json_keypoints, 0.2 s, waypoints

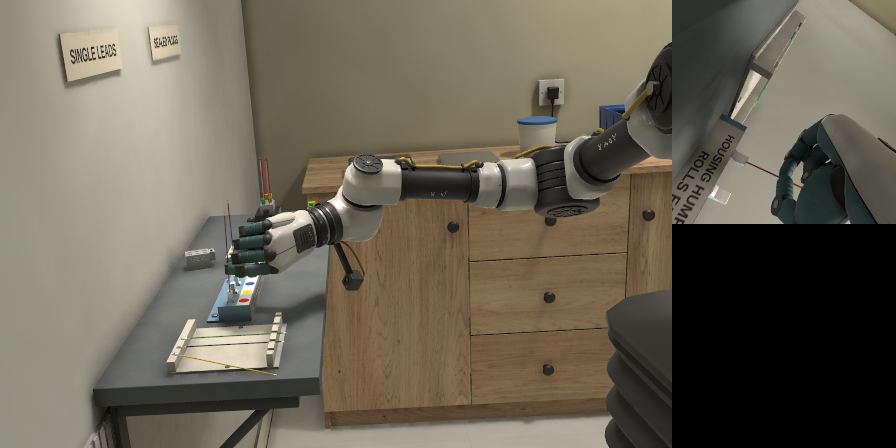R 596 -419 933, 98 -14 -14, 14 99 3, 0, tips 17 41 106, 19 53 107, 7 45 63, -10 42 56, -22 42 51. Base. Camera 486 580 1267, -5 -96 -28, -99 8 -7
{"arm": {"points": [477.8, -402.2, 949.6, 594.1, -428.5, 932.8, 597.0, -408.7, 933.5], "thumb": [17.0, 40.6, 105.9], "index": [19.0, 52.9, 107.5], "middle": [6.8, 45.0, 62.7], "ring": [-9.8, 41.8, 56.0], "little": [-22.0, 42.3, 50.9]}, "base": [0.0, 0.0, 0.000]}

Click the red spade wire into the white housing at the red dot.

{"arm": {"points": [474.5, -401.3, 949.4, 590.6, -428.6, 932.0, 593.7, -406.7, 932.9], "thumb": [17.0, 34.4, 106.5], "index": [18.1, 59.4, 107.6], "middle": [6.8, 43.9, 66.7], "ring": [-9.8, 40.8, 59.1], "little": [-21.5, 40.3, 52.9]}}
